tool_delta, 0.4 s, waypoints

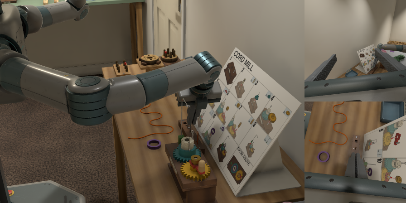R 111 652 1127, -9 89 45, 98 0 19, 3. L -143 258 1592, 81 7 -58, -57 -12 -81, 128. Base. Camera 727, -1 46 89, 100 2 0

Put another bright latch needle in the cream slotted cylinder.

R534496414487499526497 L500500500500500500500 B500500500
